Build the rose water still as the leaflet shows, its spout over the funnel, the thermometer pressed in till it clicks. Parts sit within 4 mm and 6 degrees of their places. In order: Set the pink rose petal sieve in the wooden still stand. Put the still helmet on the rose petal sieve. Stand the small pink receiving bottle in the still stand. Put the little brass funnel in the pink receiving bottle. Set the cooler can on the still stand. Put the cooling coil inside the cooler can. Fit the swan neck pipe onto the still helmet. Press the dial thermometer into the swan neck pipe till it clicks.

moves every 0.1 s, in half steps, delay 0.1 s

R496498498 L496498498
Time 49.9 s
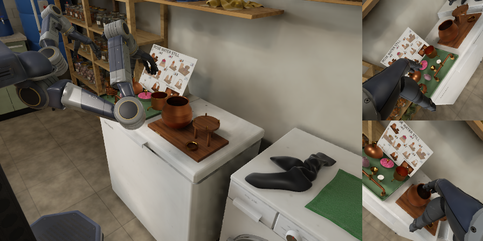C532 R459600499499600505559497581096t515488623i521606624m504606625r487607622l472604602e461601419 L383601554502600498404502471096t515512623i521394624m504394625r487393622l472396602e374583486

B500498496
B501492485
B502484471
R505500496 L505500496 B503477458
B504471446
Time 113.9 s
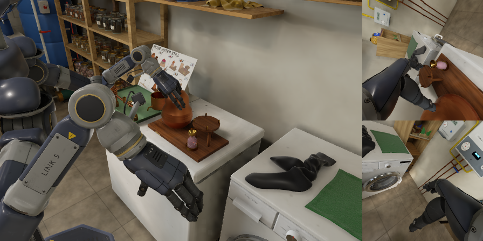C532 R496600335504600503596497471096t515488623i521606624m504606625r487607622l472604602e424604307 L490624493537589529439500579096t515513623i524396625m506394626r490460566l479461560e400625521

L434474587501492498500
L441480595501492498500
L450486600503492499500
L460492603503490499500
L469498606503490499500e462494525
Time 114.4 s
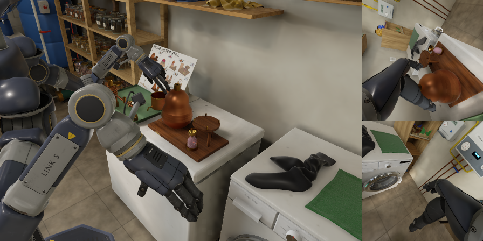C532 R496600335504600503596497471096t515488623i521606624m504606625r487607622l472604602e424604307 L474618518536587533433499574096t515513623i524396625m506394626r490460566l479461560e388627528

L479506609501492498500
L487512611501492498500
L495518609501492498500
L499528606504492497500
L499540602504492497500
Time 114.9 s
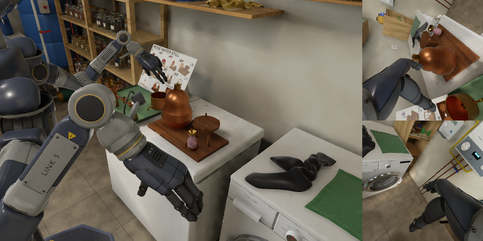C532 R496600335504600503596497471096t515488623i521606624m504606625r487607622l472604602e424604307 L471621548535586537427500569096t515513623i524396625m506394626r490460566l479461560e381625532

L499556590504494497500
L499572577502494496500
L498582558501494498500
L497580535503496499500
L498566517503496499500
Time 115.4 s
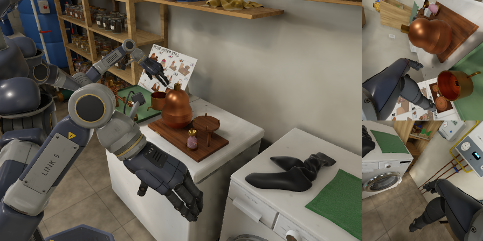C532 R496600335504600503596497471096t515488623i521606624m504606625r487607622l472604602e424604307 L471640569534585540424500565096t515513623i524396625m506394626r490460566l479461560e379629530

L499548506e491516491
L499528502
L497512501
hold
hold
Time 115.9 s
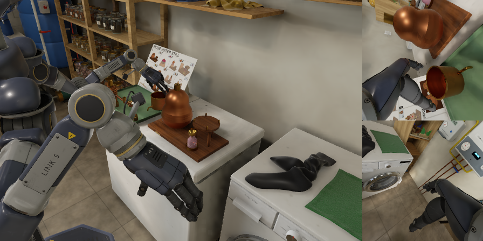C532 R496600335504600503596497471096t515488623i521606624m504606625r487607622l472604602e424604307 L471649571533585541423500564096t515513623i524396625m506394626r490460566l479461560e378632528

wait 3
L499498497
hold
hold
L496500498
hold
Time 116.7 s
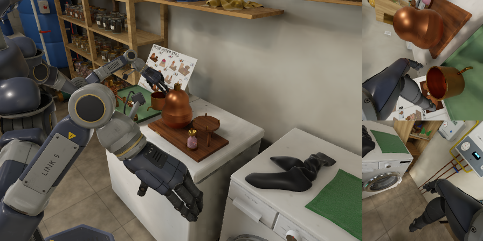C532 R496600335504600503596497471096t515488623i521606624m504606625r487607622l472604602e424604307 L471649571533585541423500564096t515513623i524396625m506394626r490460566l479461560e378632528

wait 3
Lt500503499i499494497m500498499r500500502
Lt500511495i498486493m499491495r499497518l501503506
Lt500518489i498480487m498487491r496472543l498492531
Lt499519486i498480485m498480485r494432543l493456544
Lt497512490i499487489r498421521l488420521
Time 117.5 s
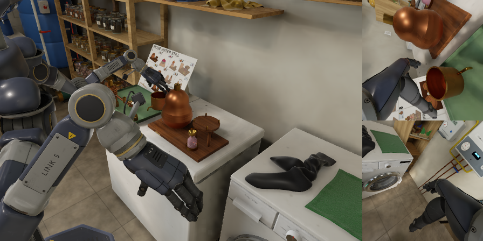C532 R496600335504600503596497471096t515488623i521606624m504606625r487607622l472604602e424604307 L471649571533585541423500564096t515530613i522378614m505380616r486433610l477452593e378632528

Lt500506493i500492493m499490492r501443499l492428496
Lr503471490l495457479
Lr501487493l501487489
L500502500t501497504i500507505m500505504r500502503l503501501
L501514503t500496505r500504504l503502503
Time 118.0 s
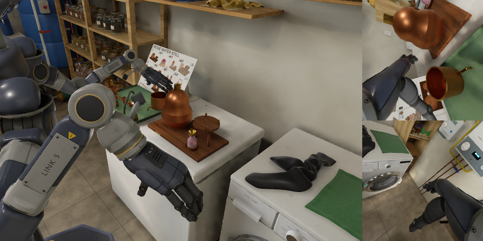C532 R496600335504600503596497471096t515488623i521606624m504606625r487607622l472604602e424604307 L471649571533585541423500564096t515535607i521372609m504371609r487372607l470378587e378632528

L502528505i500506505m500505504r500505504l502502503
L503542506t500496504i500505504m500504504r500505504l501503503
L502550505t500496503i500505504m500504504r500505504l501504504
L499542502t500496502i500506504m500505504r500505504l500505505
L497528501t500497502i500505504m500506504r500506504l500505504
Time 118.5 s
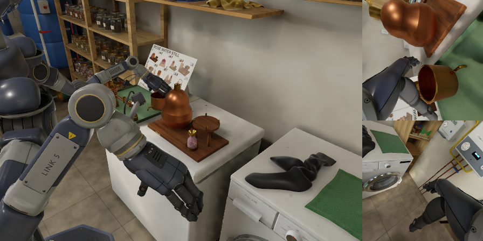C532 R496600335504600503596497471096t515488623i521606624m504606625r487607622l472604602e424604307 L472661572533585541423500564096t515528614i521383617m504380617r488381615l472386595e378635526

L497514501t500497502i500505504m500506504r500506504l500505504
Li500505503m500505503r500506503l500505504
Lt500497501i500508504m500505503r500506503l500505503
Lt500496502i500507504m500505503r500505503l500504503
L498498499t500495503i500505503m500504503r500504503l500506504
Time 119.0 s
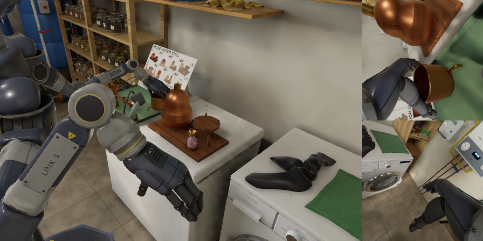C532 R496600335504600503596497471096t515488623i521606624m504606625r487607622l472604602e424604307 L472662572533585541423500564096t515523616i521391622m504387622r488390620l472393600e378635525

Lt500496503i500506503m500505503r500504502l500504503
Lt500496502i500501500m500505502r500506501l500504502
Lt500495503m500505502r500506500l500503502
Lt500494503m500505501r500505500l500501501
Lt500495503r500505500l500499500
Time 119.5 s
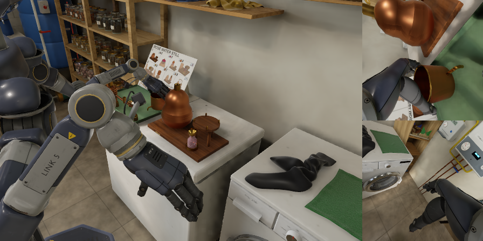C532 R496600335504600503596497471096t515488623i521606624m504606625r487607622l472604602e424604307 L472662572533585541423500564096t515517621i521393623m504395625r488398622l472399604e378635525

Lt501499500m500505500r500505500l500502501
Lm500505500r500505500l500504502
Lm500505500r500505500l500502501
Lm500505500r500505500l500502501
Lm500505500r500505500l500502501
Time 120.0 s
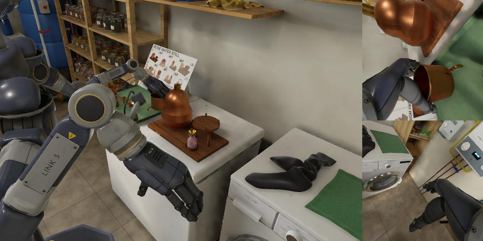C532 R496600335504600503596497471096t515488623i521606624m504606625r487607622l472604602e424604307 L472662572533585541423500564096t515516621i521392623m504402625r488407622l472402606e378635525

Lt500494502i500503501m500502500r500496500l501500500
Lt500482504i500509502m500504500r500494500
Lt500470505i499515504m500507501
Lt500471503i499514503m500511500r500499500
Lt501468503i499523503m500522498r500504501l500502501
Lt501466503l500507503
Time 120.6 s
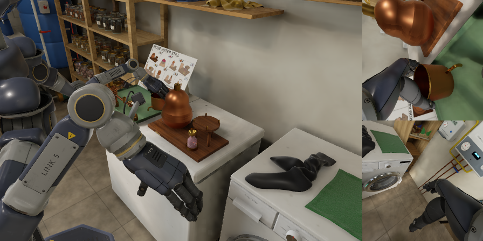C532 R496600335504600503596497471096t515488623i521606624m504606625r487607622l472604602e424604307 L472662572533585541423499564094t515508623i521397624m503401625r488403622l473402606e378635525

Lr500504500l500507503
L498496499t501464503i499520503
L497484501
L499466502t502463503r500503500
L500438500499500497500
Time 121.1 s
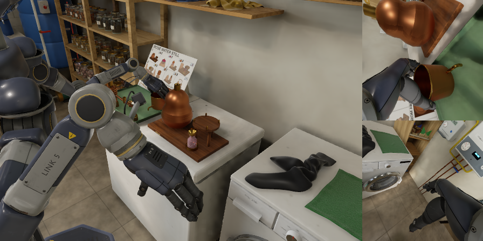C532 R496600335504600502596497471096t515488623i521606624m504606625r487607622l472604602e424604307 L472659572533585541423499564094t516510623i521399624m503403625r488406622l473409609e379634526

L501418494
L504402489t499464503r500503500
L507396483e514454528
L511394479
L517396473
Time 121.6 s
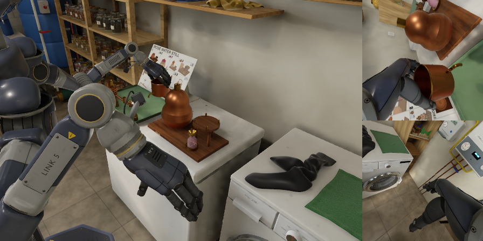C532 R496600335504600503596497471096t515488623i521606624m504606625r487607622l472604602e424604307 L474633569534585541423500564094t517510623i521399624m503403625r487407622l473409609e382624532

L525400463t498464503m502520499
L527404458
L531410451
L535416444t497464503
L539422437
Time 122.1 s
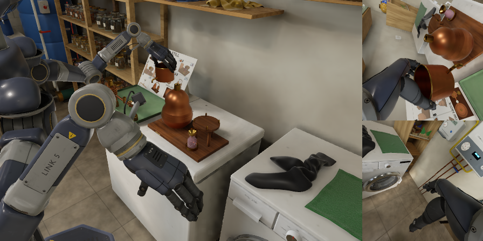C532 R496600335504600502596497471096t515488623i521606624m504606625r487607622l472604602e424604307 L484606555534585541423500564094t516510623i521399625m504403625r487407622l473409609e392611534

L544430433
L546438427e546450486
L548446424
L552456421
L554470418
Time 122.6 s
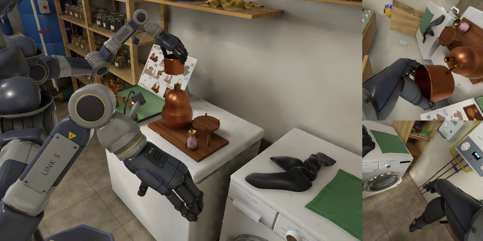C532 R496600335504600503596497471096t515488623i521606624m504606625r487607622l472604602e424604307 L497593537533585541423500564094t515510623i521399625m504403625r487407622l473409609e405598530

L556486414
L556502414
L555516416t499465504r501503500
L553530420
L549542422e531510460
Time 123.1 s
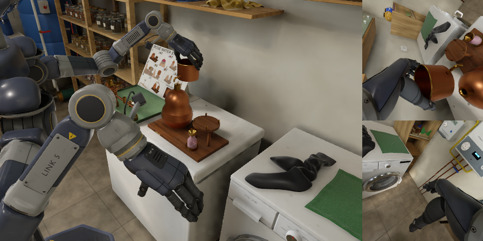C532 R496600334504600503596497471096t515488623i521606624m504606625r487607622l472604602e424604307 L513595514533585541423500564095t515511623i521400625m504403625r487407622l473409609e417596518

L547550426e526514462
L545558429e525518459
L545562431e524520456
L540566435
L536568442t499465504i498518503
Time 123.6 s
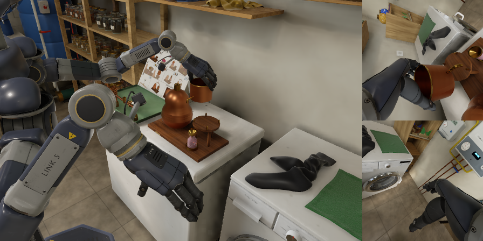C532 R496600334504600503596497471096t515488623i521606624m504606625r487607622l472604602e424604307 L528614492533585541423500564095t515511623i522399625m504403625r488407622l473409609e424601507

L529562455
L518556467
L507542483
L501528494
L498512499
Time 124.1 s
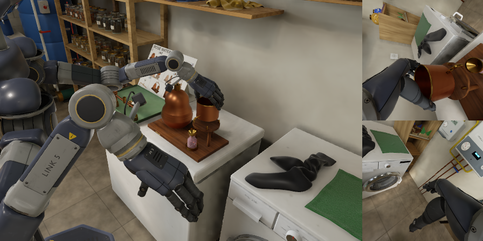C532 R496600334504600503596497471096t515488623i521606624m504606625r487607622l472604602e424604307 L533626486534585541423500564096t515512623i521399625m504403625r488407622l473409609e425606501

L496502500
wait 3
Lt500466504
L495496502
L494496503
hold
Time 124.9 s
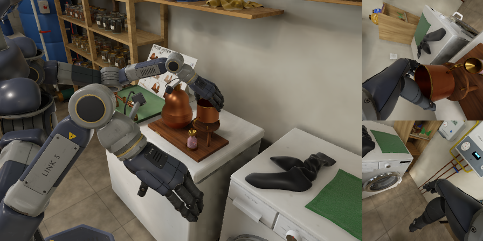C532 R496600334504600503596497471096t515488623i521606624m504606625r487607622l472604602e424604307 L532627486534585541423500564095t515512623i521399625m504403625r488407622l473409609e425607501

hold
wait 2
L496498498501502503500
L496502498502502505500
L496504498502502505500
L496506498
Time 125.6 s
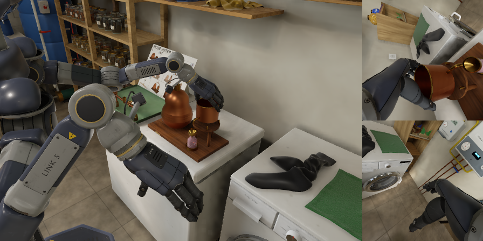C532 R496600334504600503596497471096t515488623i521606624m504606625r487607622l472604602e424604307 L532628486532585541424497564095t516512623i521399625m504403625r488407622l473409609e426606500

L498506499
L497508501t499467504r500503501
L496508500
L495508502
L496508503
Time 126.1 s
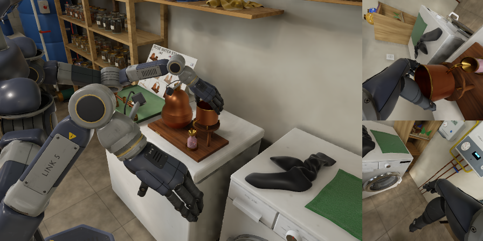C532 R496600335504600503596497471096t515488623i521606624m504606625r487607622l472604602e424604307 L532630486531585541424497565095t516512623i521399625m504403626r487407622l473409609e426607500

L497506501t498468504r501501500
L496506500
L496506500
L497508501
L497506501
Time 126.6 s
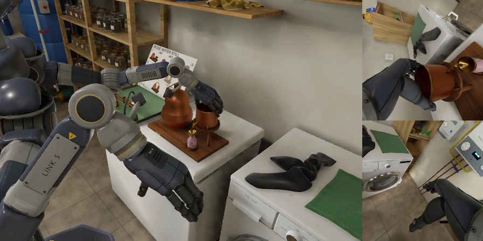C532 R496600334504600503596497471096t515488623i521606624m504606625r487607622l472604602e424604307 L532633486531585541424497565096t515512623i521400625m504403626r488407622l473409609e425608500

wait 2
L496502500t499477504i499512502m501514500
Lt500494502i500503501m500504500r500501500
Lt500501499i500499500m500499500r500499500l500499500
Lt501501499i500498500m500498500r500497500l500498499
Lt501503498i500497500m500497500r500496500l500496499
Li500496499m500495500r500494500l500494498
